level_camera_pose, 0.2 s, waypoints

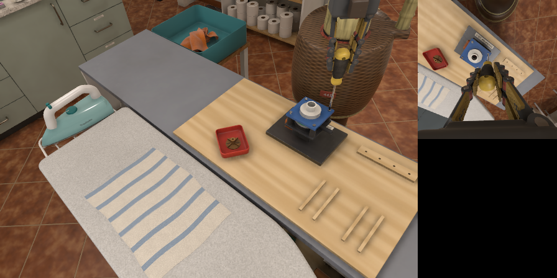R 273 461 626, 0 100 -7, 100 -1 -10, 31. Camera 747, -9 75 66, 99 12 0
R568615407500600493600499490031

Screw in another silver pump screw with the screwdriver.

R569616407504600494590499543022
